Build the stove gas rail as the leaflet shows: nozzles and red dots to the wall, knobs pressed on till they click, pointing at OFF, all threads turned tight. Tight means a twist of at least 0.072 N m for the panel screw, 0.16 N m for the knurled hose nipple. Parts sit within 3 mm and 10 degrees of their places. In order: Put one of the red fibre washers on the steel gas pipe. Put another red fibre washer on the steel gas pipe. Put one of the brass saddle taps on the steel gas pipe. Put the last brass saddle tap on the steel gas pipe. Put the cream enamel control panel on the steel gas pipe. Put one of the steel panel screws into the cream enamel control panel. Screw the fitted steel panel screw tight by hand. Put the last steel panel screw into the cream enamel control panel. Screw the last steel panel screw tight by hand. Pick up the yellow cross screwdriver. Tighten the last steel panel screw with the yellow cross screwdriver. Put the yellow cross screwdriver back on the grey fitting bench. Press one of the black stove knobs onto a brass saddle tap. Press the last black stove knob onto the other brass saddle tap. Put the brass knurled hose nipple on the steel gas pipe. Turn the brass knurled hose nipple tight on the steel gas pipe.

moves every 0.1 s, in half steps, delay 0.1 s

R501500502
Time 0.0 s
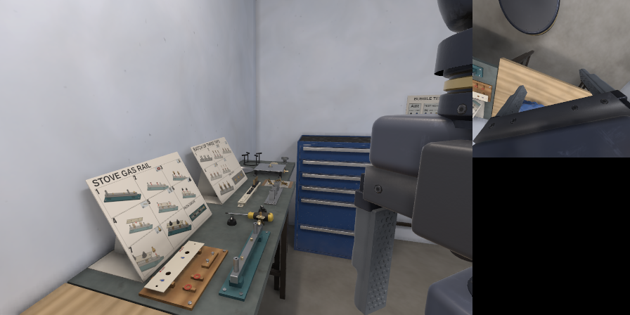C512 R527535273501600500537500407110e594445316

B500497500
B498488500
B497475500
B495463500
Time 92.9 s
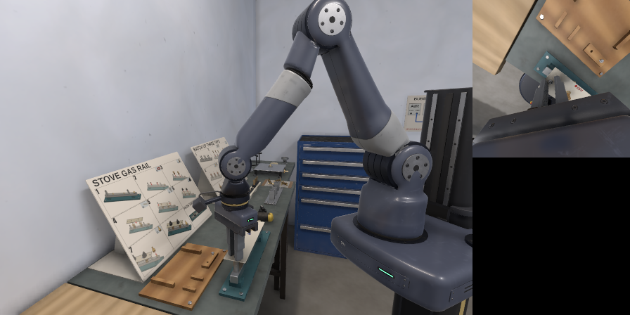C512 R497589381500600500432500573015e544459388

R503500501501396502500
R503500501502396499500
R500498500502396499500
R500498500500394500500
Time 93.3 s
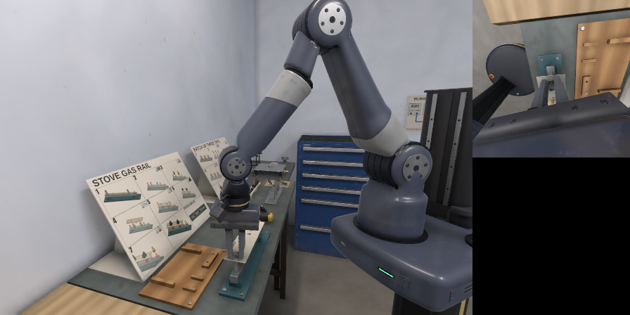C512 R497589381500600500400500503015e544459388

R501500502500394500500
R501500502500394500500
R502500499500394500500
R502498499500396500500
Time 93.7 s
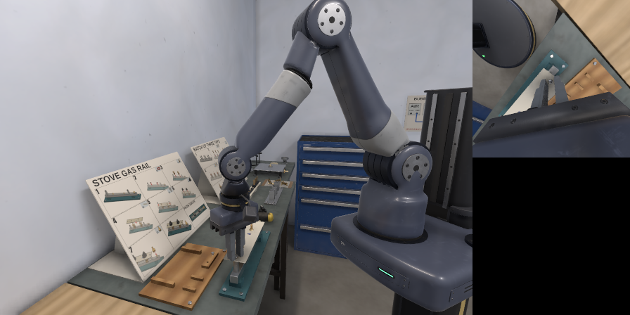C512 R497589381500600500429500430015e544459388

R501498502500394500500
R501500502501394502500
R503500501501396502500
R502500499502394499500
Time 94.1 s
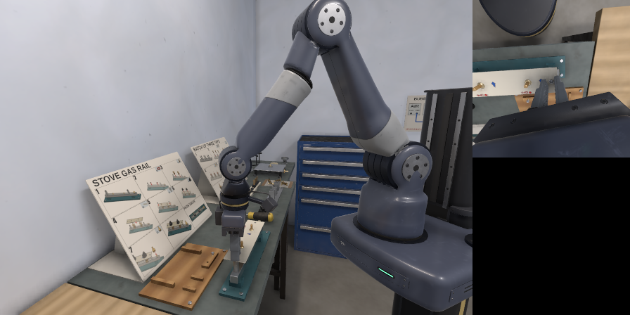C512 R497589381500600500501500400015e544459388

R500498500502394499500
R500500500500396500500
R501500502500394500500
R501500502500394500500
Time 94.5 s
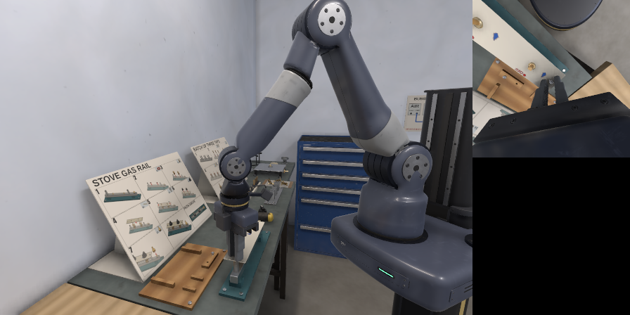C512 R497589381500600500572500431015e544459388

R501498502501394502500
R503498501501396502500
R503500501500394500500
R500500500502396499500
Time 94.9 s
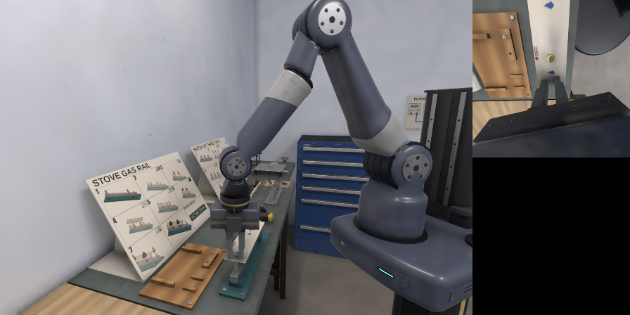C512 R497589381500600500600500503015e544459388

R500500500503394501500
R502498499501394502500
R503498501500396500500
R501500502500404500500
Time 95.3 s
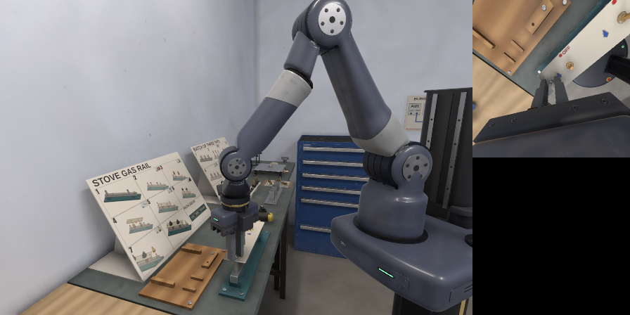C512 R497589381500600500567500574015e544459387

R501500502500438500500
R500500500500478500500
hold
R501498502500500500485
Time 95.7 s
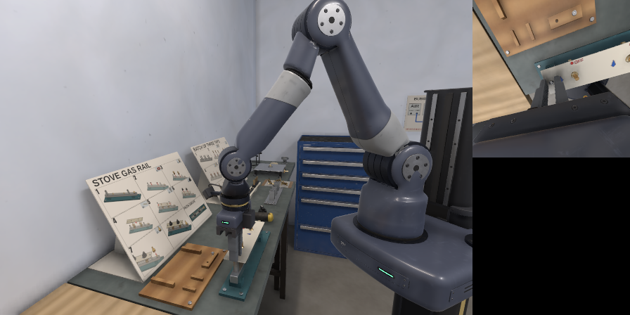C512 R497589381500600500535500594015e543459388

R503498501
hold
hold
R503500501500508500500
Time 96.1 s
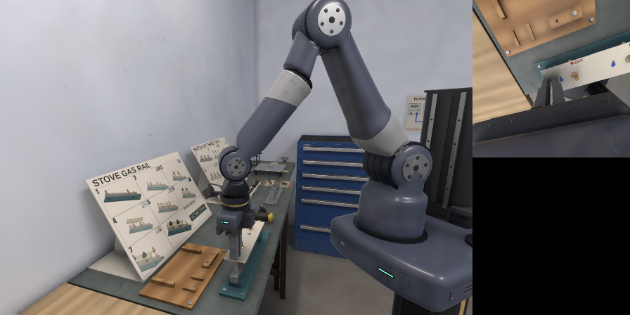C512 R497589381500600500535500594007e544459388

R503500501500544500500
R503500501500584500500
R502500499498602501500
R502500499498604501500
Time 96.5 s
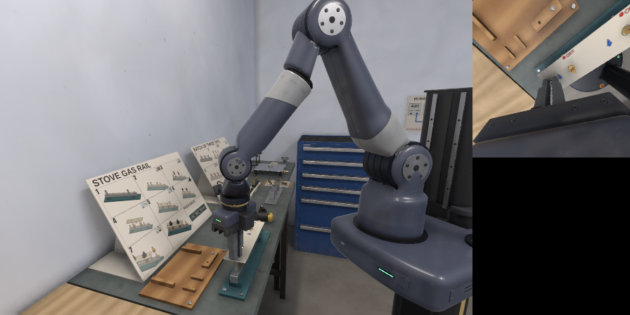C512 R497589381500600500571500570007e544459388

R500500500497606499500
R500500500497604499500
R500500500500606500500
R499500498500604500500
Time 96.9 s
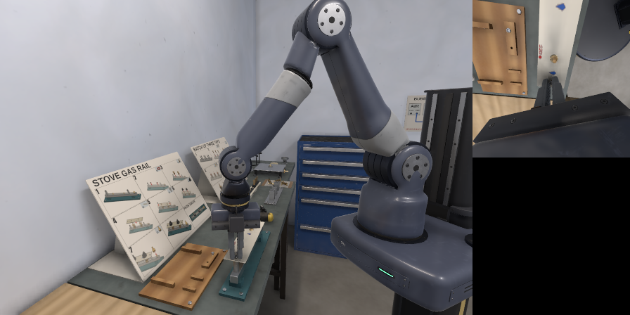C512 R498589382500600500600500498007e544459388

R499500498498604501500
R497500499498604501500
R497500499498606501500
R497500499498608501500
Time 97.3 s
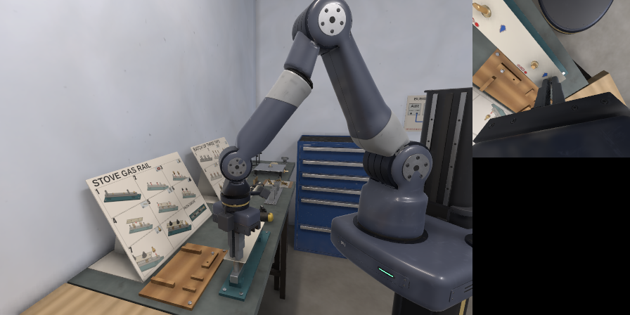C512 R498589381500600500569500427007e544459388

R498500501498608501500
R498500501498606501500
R498500501500604500500
R501500502500606500500
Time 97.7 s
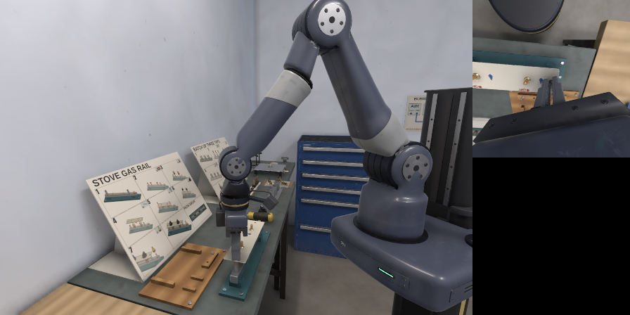C512 R497589381500600499495500400008e544459388

R501500502500606500500
R501500502498606501500
R500500500500606500500
R502500499500606500500
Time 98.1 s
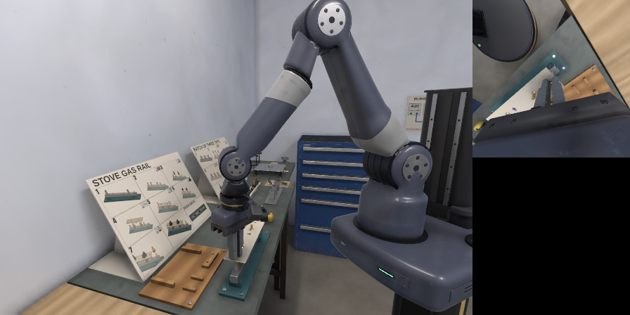C512 R497589381500600500425500434007e544459388

R500500500498606501500
R500500500498606501500
R500500500498606501500
R500500500500606500500
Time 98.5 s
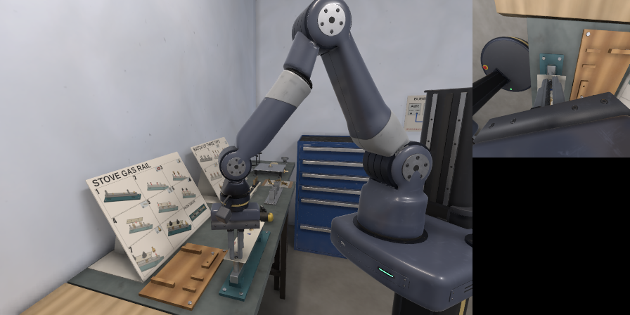C512 R498589381501600500400501508008e544459388

R498500501500604500500
R498500501501604502500
R498500501501608502500
R498500501498598501500
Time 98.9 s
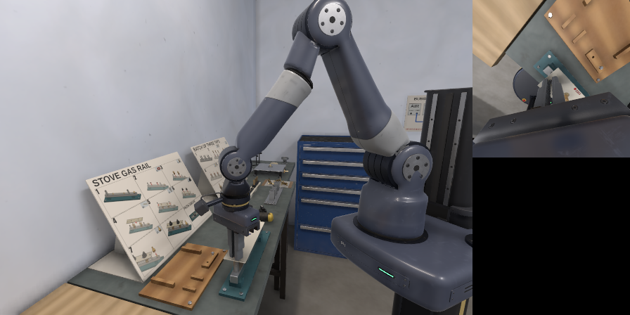C512 R498589381500600500436500577007e544459388

R498500501498560501500
R501500502500524500500
R501500502
hold
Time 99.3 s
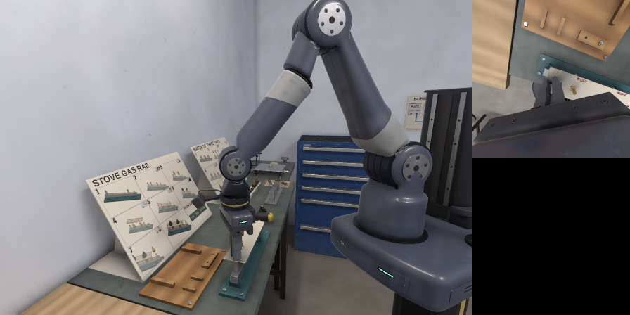C512 R497589381500600500469501595007e544459388

R501500502501500502511
hold
hold
hold
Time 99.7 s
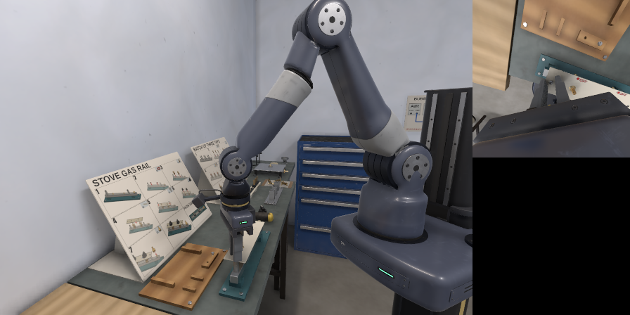C512 R497589381499600500469500595018e544459388

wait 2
R500488500
R501480502500498500500
R500480504500488500500
R497486510500476500500
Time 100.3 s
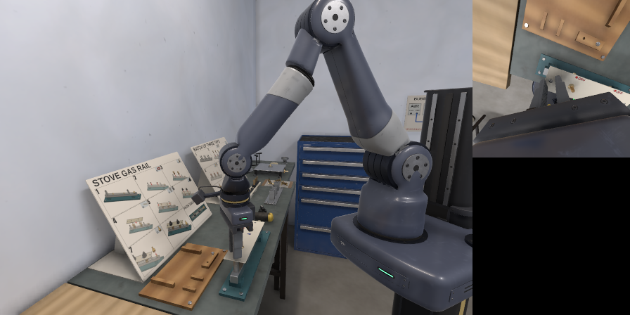C512 R497586381499600500467500594018e545458388

R490494519500454500500
R484498525500430500500
R482500532502414499500
R481498535502406499500
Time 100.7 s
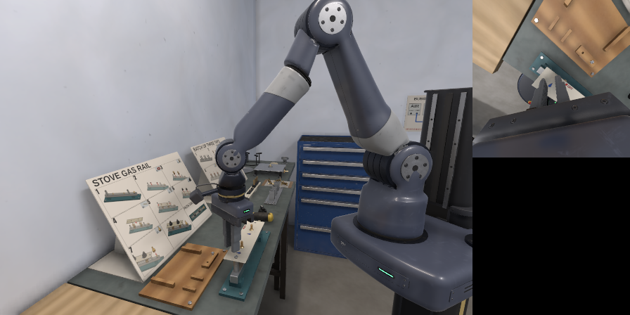C512 R495585386500600500432500573018e545458390

R479498535500400500500
R477500536500398500500
R479500535501402502500
R479500535501400502500
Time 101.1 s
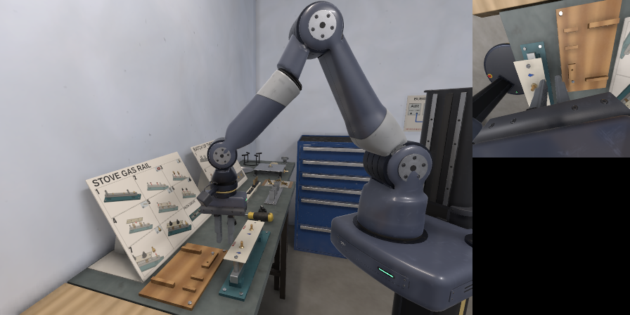C512 R490585393500600500400500507018e543460394

R481502535502402499500
R479508535502402499500
R479524535500400500500
R479538535501402502500
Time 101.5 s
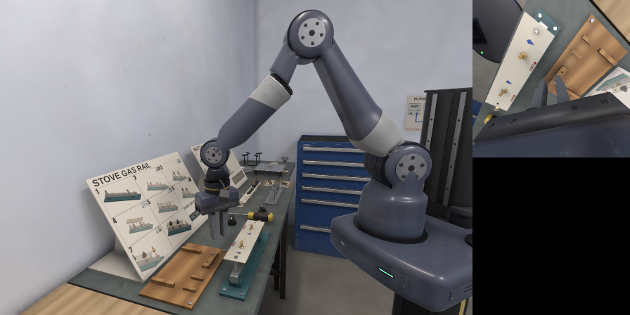C512 R485587401500600500422500437018e540462397

R480550533501408502500
R483554530502416499500
R489540521502440499500
R492524514501462502500
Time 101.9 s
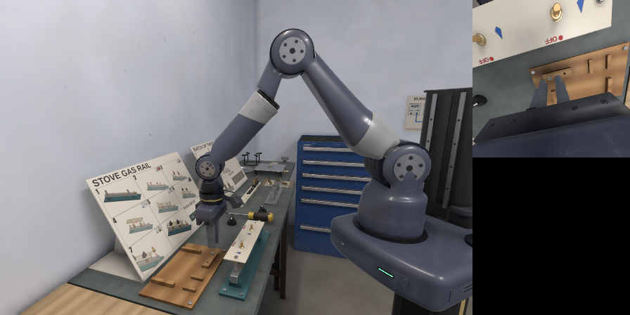C512 R481598408501600500477500403018e531470402

R498510505501484502500
R501502502500496500500
hold
hold
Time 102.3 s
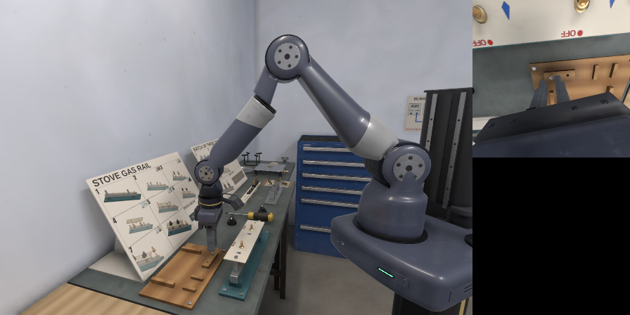C512 R480600409500600500488500401018e529472403

R502508499
R502516499
R502520499
R502520499
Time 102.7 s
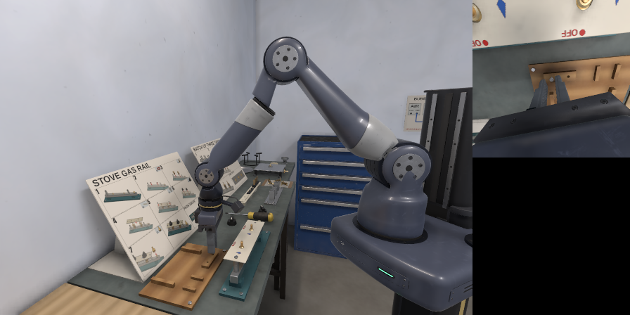C512 R480602409500600500488500401018e528473403

R502512499
hold
hold
R500498500500500500482
hold
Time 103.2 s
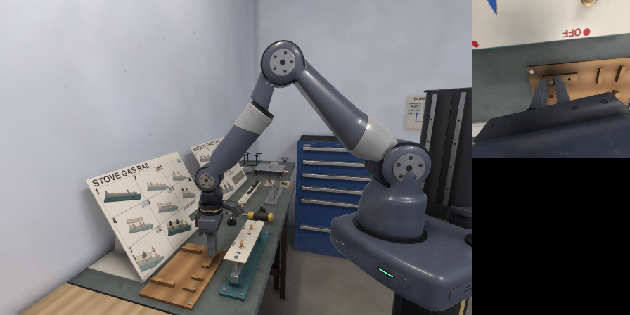C512 R480604409500600500488500401018e527475403

hold
hold
hold
hold
R503488501
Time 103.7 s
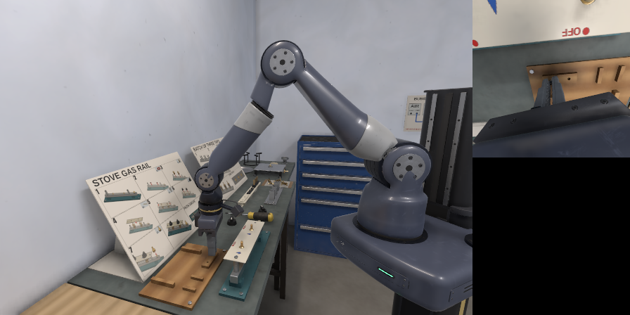C512 R480604409500600500488500401007e527475403

R503474501500498500500
R507454502500490500500
R512438504500476500500
R521428511500454500500
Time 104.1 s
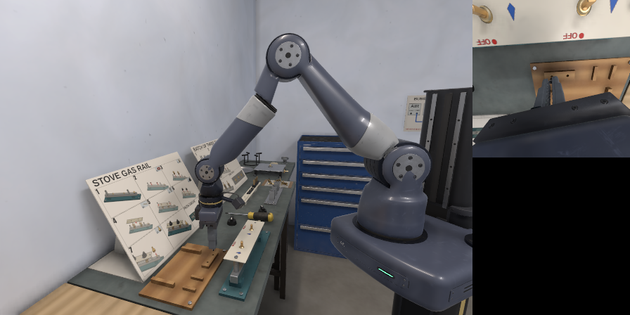C512 R481597409500600500493500400007e530471403

R530430517500432500500
R539446520500416500500
R542466521502408499500
R541484523502404499500
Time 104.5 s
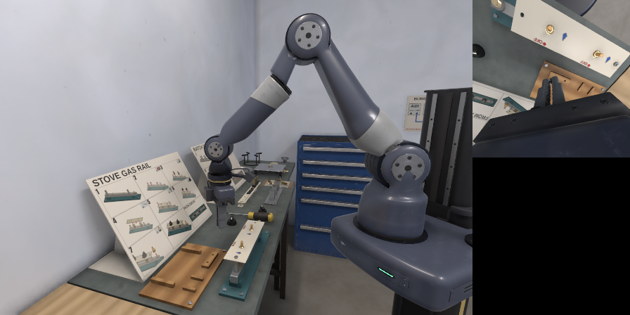C512 R488584413500600500546500411007e541462404

R541494523500402500500
R543500523500402500500
R543500523502402499500
R543500523502402499500
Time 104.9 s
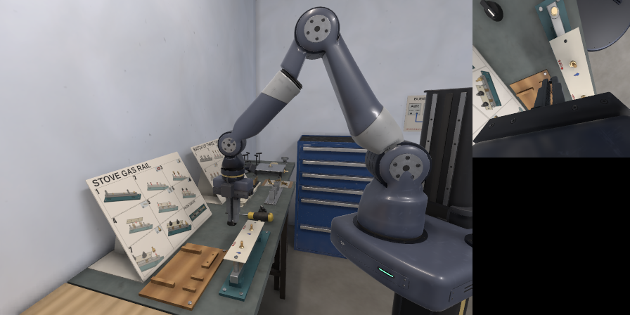C512 R497583418500600499594500466007e547458406

R543498523502400499500
R542500521500402500500
R542500521500404500500
R540500521500408500500
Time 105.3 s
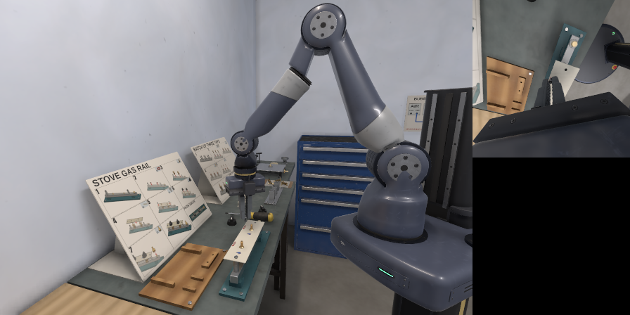C512 R506583422500600500592500539007e552455408

R535500519502418499500
R526504514502440499500
R515510507500462500500
R508508504500482500500
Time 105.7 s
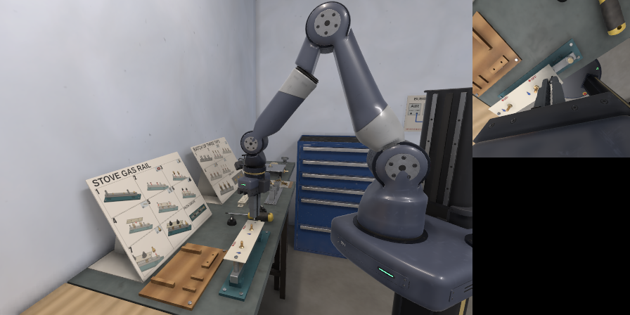C512 R512584426500600500560500580007e555454410

hold
hold
R499504498
R499508498
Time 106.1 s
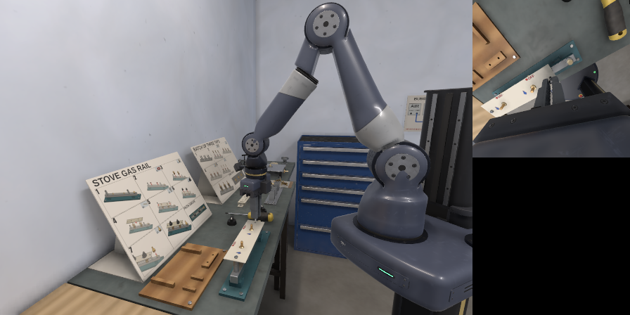C512 R513584426500600500556500583007e555454410

R499510498
R502510499
R502506499
hold
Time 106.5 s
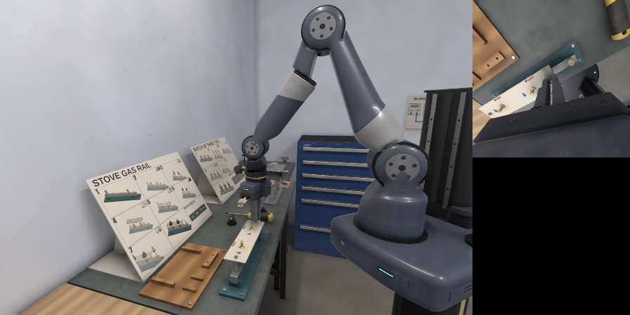C512 R513587426500600500556500583007e553455411

R500500500
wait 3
R500502500
R500506500
R502508499
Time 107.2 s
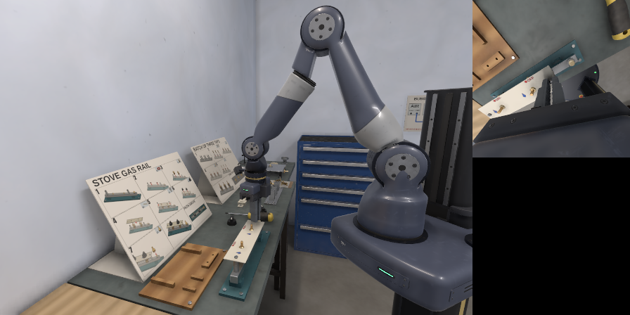C512 R513587426500600500556500583007e553455411

R502506499
hold
hold
R500504500498546501500
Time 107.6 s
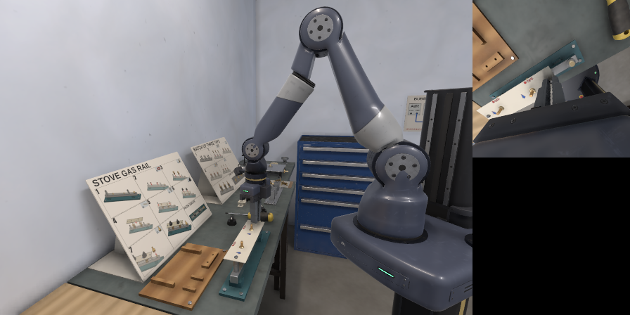C512 R513588426500600500556500583007e552456411

R500504500498592501500
R500504500498608501500
R502502499500610500500
R502502499500610500500
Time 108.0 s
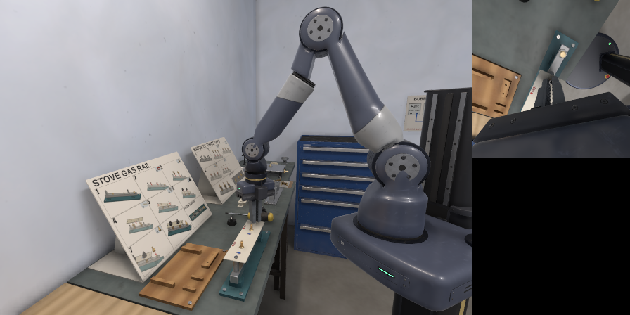C512 R513588426500600500595500532007e552456411

R502502499498610501500
R502502499498612501500
R502502499500612500500
R502502499499610498500
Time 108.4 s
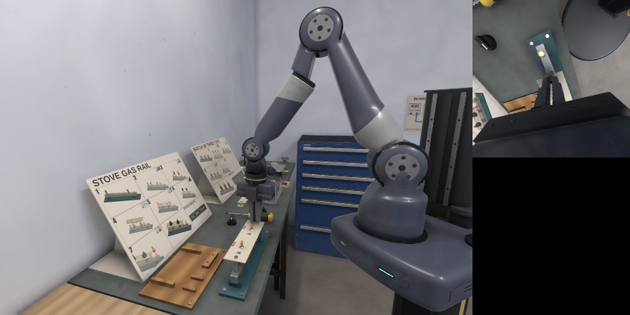C512 R513588426499600500587501451007e552456411

R502502499497610499500
R502502499498610501500
R502502499498610501500
R504502499498610501500
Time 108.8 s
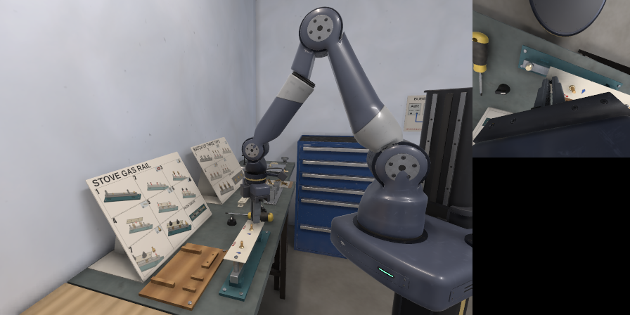C512 R513588426500600500523500403007e552456411

R504502499498612501500
R504502499497614499500
R504502499497610499500
R504502499497610499500
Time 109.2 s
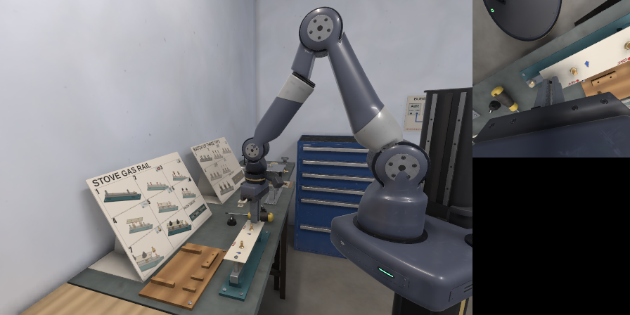C512 R513588426500600500443500418007e552456411

R504502499498612501500
R504502499498612501500
R501502497497610499500
R501502497497612499500
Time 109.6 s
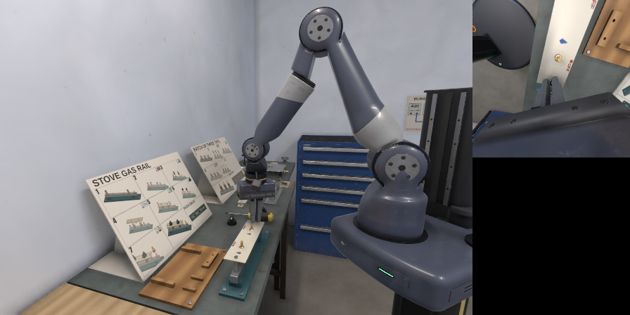C512 R513588426500600500401500487007e552456411

R501502497500612500500
R501502497500612500500
R501502497498612501500
R501502497498612501500
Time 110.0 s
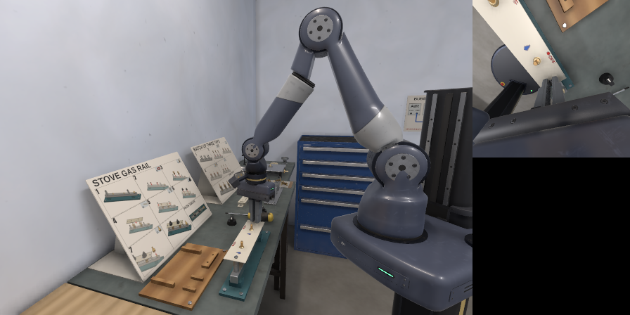C512 R513588426500600500424500565007e552456411

R501502497498610501500
R501502497498612501500
R501502497498604501500
R502502499500566500500
